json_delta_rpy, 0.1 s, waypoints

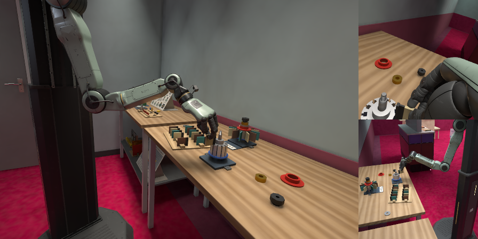R 556 361 146, 16 33 -93, 97 -21 9, 0, tips 19 46 149, 31 65 150, 8 66 149, -14 52 67. Base. Camera 923 -235 372, -66 71 -24, 73 69 6

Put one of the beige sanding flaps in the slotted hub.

{"arm": {"position": {"x": -0.7, "y": 0.2, "z": -4.4}, "rotation": {"roll": 3.0, "pitch": 0.5, "yaw": -2.0}, "thumb": {"thumb_x": 2.5, "thumb_y": 15.3, "thumb_z": -5.8}, "index": {"index_x": -1.9, "index_y": -7.6, "index_z": -3.3}, "middle": {"middle_x": -0.5, "middle_y": -5.7, "middle_z": -3.1}, "ring": {"ring_x": 0.0, "ring_y": -0.8, "ring_z": 0.6}}, "base": {"forward": -0.2, "left": 0.0, "turn_left": 0.0}}
